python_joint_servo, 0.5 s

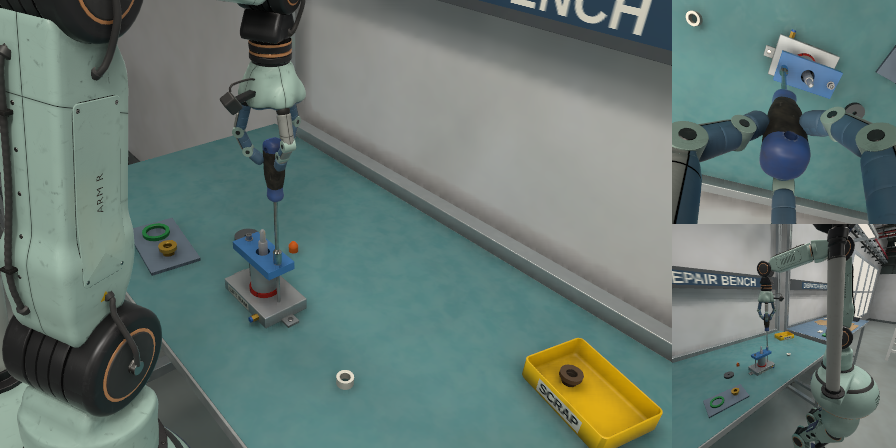R joints -25 -5 106 -3 72 -51, 339 147 1174, 0 0 -100, 24 97 0, 26, tips 0 -21 145, 18 11 146, -18 10 145. Torso joints 278. Base. Camera -145 -513 1591, 57 61 -55, 74 -67 3
arm.servo_j([-0.432, -0.086, 1.847, -0.061, 1.258, -0.884])
arm.gripper.move(0.026)
arm.move_thumb(0.000, -0.021, 0.145)
arm.move_index(0.018, 0.011, 0.146)
arm.move_middle(-0.018, 0.010, 0.145)
torso.move(0.278)
base.move(0.000, 0.000, 0.000)

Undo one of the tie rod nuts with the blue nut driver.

arm.servo_j([-0.434, -0.089, 1.850, -0.064, 1.254, -1.991])
arm.gripper.move(0.011)
arm.move_thumb(0.000, 0.002, 0.134)
arm.move_index(-0.010, -0.008, 0.126)
arm.move_middle(0.010, -0.005, 0.126)
